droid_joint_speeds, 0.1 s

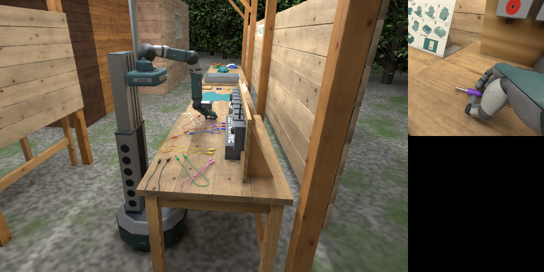R joints -43 91 88 -48 49, 444 402 840, -5 57 -82, 100 9 0, 11, tips 18 28 106, 18 66 108, 6 43 74. Torso joints 915. Base. Camera 552 -1512 1509, -8 92 -39, 100 9 1

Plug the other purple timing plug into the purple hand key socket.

[0.01, 0.02, -0.02, 0.00, -0.01, 0.89, 0.000, 0.000, 0.000, 0.000, 0.000, 0.000, 0.000, 0.000, 0.000, -0.001, 0.000, 0.000, 0.00]
